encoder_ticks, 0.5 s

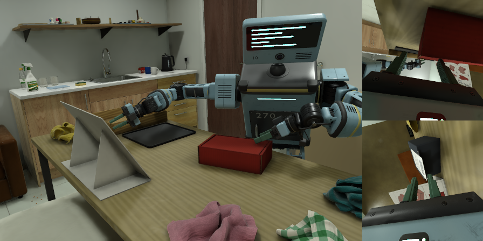R joints -46 67 77 110 20 -45 -13, 429 -749 98, 67 -67 -33, -19 27 -94, 25. L joints 109 34 -74 111 110 -47 142, 454 -44 85, -12 -86 -50, 98 -17 6, 72. Torso joints 289. Base. Camera 1561 56 475, -90 -35 -27, -35 93 -6
1523,2813,2929,3304,2278,1533,1897,25,3292,2440,1202,3309,3297,1513,3667,72,289,0,0,2048

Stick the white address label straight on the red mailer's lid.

1534,2861,2891,3217,2261,1581,1919,25,3292,2439,1199,3306,3296,1511,3669,72,289,0,0,2048
